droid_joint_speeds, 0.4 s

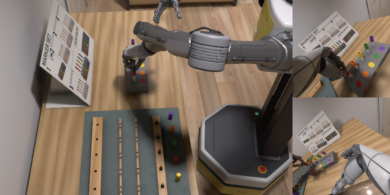R joints 30 81 -40 118 -87 28 -103, 527 -187 139, -2 90 -43, 91 -16 -38, 104, tips 9 -10 133, 25 112 135, 6 113 135, -11 113 131. L joints 112 61 -115 106 -108 39 -111, 634 158 139, 3 -1 -100, -98 20 -3, 0, tips 17 -42 134, 26 -58 136, 6 -54 135, -11 -44 66. Torso joints 659. Base. Camera 460 1104 1145, 8 -62 -78, -99 -13 0

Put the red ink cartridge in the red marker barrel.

[0.00, 0.00, 0.00, 0.00, 0.00, 0.00, 0.00, 0.00, 0.000, 0.000, 0.000, 0.000, 0.000, 0.000, 0.000, 0.000, 0.000, 0.000, 0.000, 0.000, -0.01, -0.01, 0.00, 0.00, -0.02, 0.00, 0.02, 0.78, -0.005, 0.030, 0.002, 0.001, -0.034, 0.002, 0.000, -0.040, 0.002, 0.000, 0.003, 0.013, 0.000, 0.000, 0.000, 0.000]
